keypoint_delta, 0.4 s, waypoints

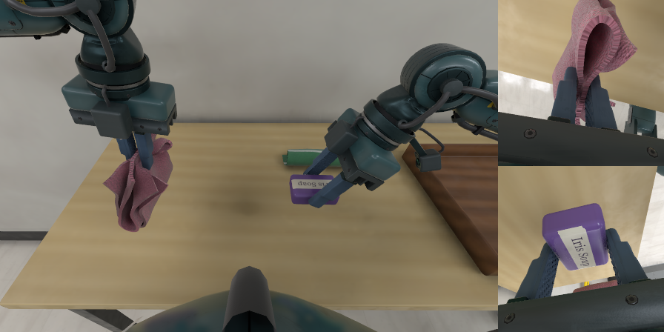R 109 292 249, -47 88 0, -3 -1 -100, 50. L -166 239 256, -15 99 1, 99 15 -3, 10. Base. Head 0 45. Camera 445, 0 70 71, 100 0 0

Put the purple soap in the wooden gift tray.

R500500500500499494501499506 L500500500496499500505500500 B501436500 E501500
